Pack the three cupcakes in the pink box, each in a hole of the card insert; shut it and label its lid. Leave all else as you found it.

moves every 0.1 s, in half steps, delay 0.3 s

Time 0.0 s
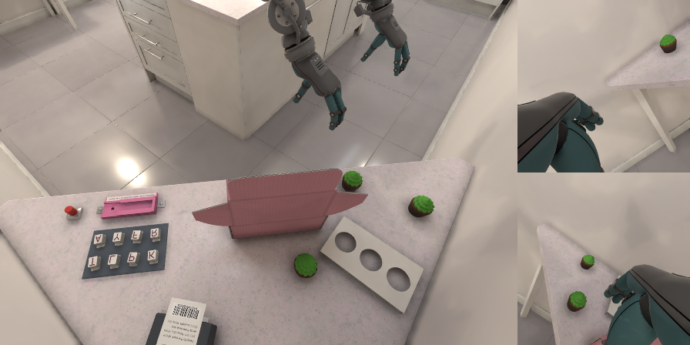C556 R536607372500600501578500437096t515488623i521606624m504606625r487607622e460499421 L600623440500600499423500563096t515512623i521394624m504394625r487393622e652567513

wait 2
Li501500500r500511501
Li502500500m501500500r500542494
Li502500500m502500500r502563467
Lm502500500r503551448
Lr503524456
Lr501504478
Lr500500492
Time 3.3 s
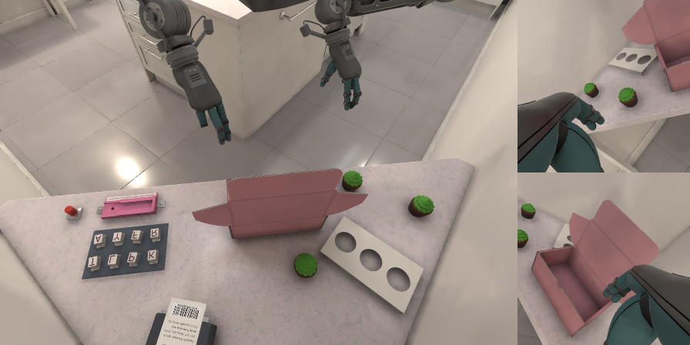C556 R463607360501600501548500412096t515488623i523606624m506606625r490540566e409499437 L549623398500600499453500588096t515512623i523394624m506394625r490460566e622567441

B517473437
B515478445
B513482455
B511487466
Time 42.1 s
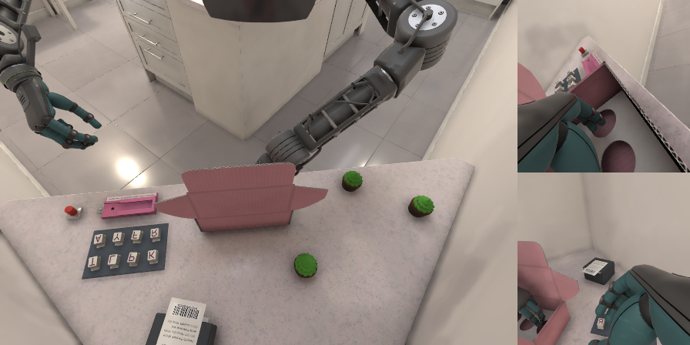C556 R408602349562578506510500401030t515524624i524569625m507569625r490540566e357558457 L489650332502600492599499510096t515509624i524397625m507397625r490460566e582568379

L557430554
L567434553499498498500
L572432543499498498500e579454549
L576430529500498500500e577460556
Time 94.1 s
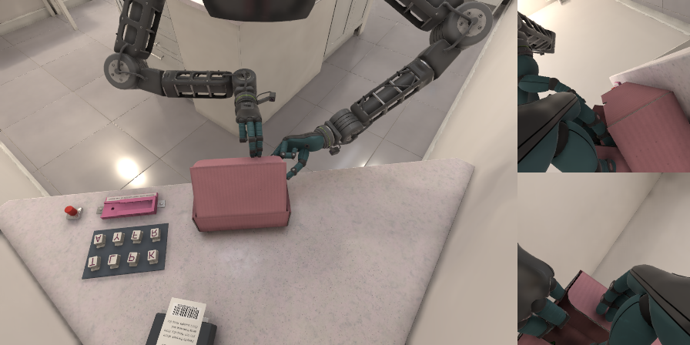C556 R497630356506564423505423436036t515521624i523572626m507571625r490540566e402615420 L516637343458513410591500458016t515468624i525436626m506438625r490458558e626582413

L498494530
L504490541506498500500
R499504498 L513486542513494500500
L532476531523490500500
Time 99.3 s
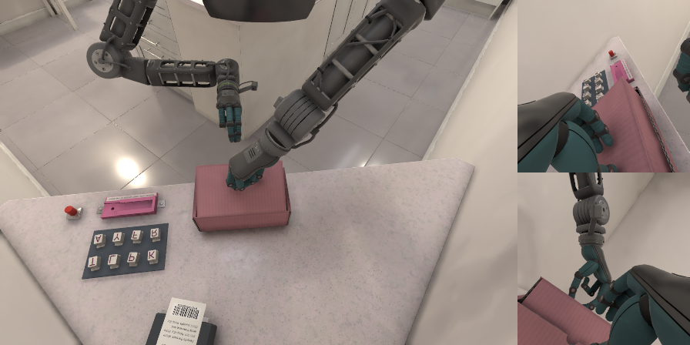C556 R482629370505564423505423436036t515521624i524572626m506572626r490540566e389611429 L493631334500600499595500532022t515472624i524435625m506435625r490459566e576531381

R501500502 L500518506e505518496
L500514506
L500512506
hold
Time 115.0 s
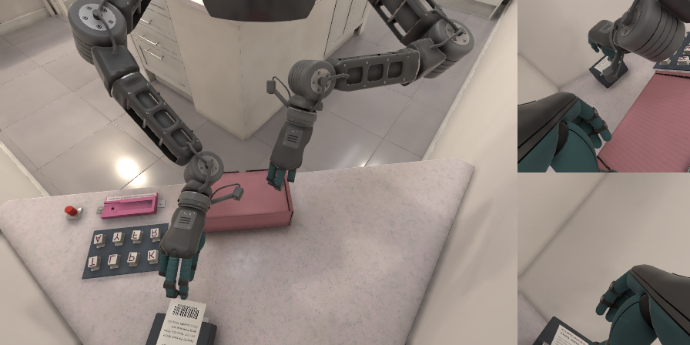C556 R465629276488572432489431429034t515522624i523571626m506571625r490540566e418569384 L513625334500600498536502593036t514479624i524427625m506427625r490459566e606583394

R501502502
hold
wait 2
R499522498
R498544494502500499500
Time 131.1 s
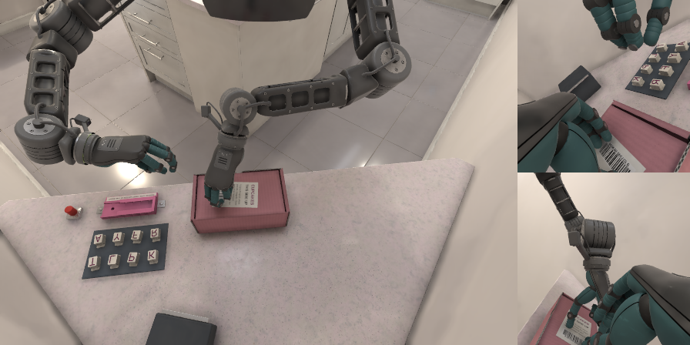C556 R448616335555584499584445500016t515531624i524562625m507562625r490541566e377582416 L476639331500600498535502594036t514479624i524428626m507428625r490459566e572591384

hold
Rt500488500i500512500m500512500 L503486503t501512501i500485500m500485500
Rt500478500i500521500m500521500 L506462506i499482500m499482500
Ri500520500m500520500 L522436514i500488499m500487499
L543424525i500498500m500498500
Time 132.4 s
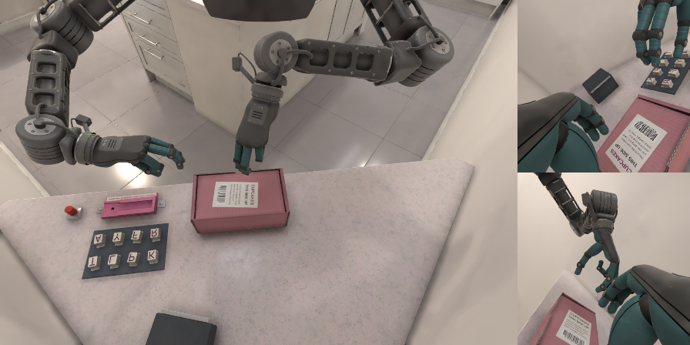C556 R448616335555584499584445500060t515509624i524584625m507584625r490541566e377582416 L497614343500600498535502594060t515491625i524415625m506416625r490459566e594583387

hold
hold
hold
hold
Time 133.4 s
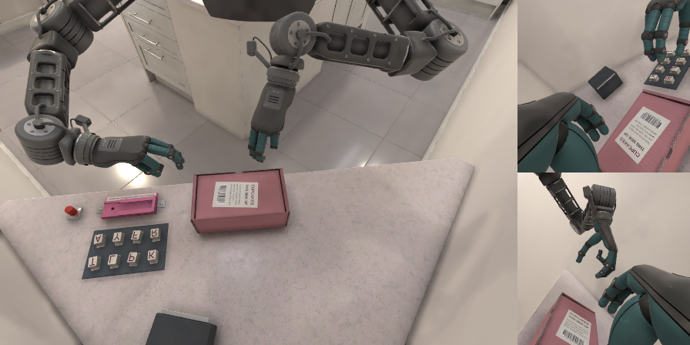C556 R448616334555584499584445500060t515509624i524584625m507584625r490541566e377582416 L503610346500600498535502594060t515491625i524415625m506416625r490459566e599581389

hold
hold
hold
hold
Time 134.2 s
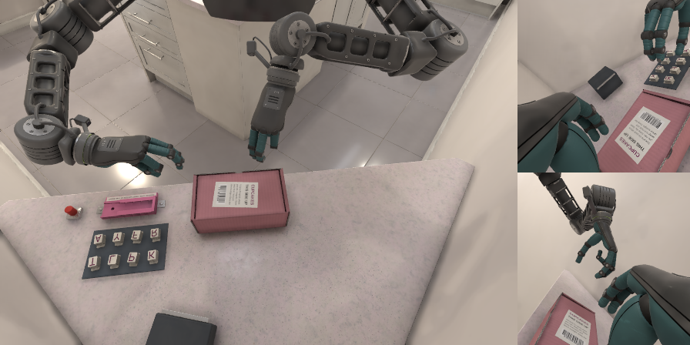C556 R448616334555584499584445500060t515509624i524584625m507584625r490541566e377582416 L503610346500600498535502594060t515491625i524415625m506416625r490459566e599581389

done
